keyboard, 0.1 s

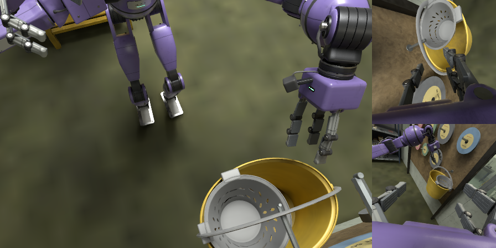R -250 493 420, 87 32 -36, -34 -13 -93, 128. L 275 610 190, -4 79 -62, -20 60 78, 58. Camera 1872, 0 93 37, 100 0 0

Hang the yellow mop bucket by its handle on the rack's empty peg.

esc
